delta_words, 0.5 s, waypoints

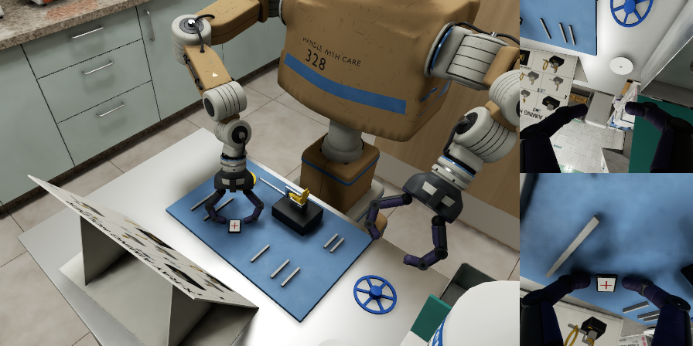R -63 756 615, 0 93 -38, 100 0 -1, 41, tips 0 -29 130, 0 28 130. L 213 549 387, -55 74 -39, 78 28 -56, 49, tips 0 33 130, 0 -33 130. Base. Camera 768, 0 69 73, 100 0 0

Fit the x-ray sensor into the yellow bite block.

R down 2 close 14t500507500i500494501 L right 0 open 1t500500499i500500500 B500500500
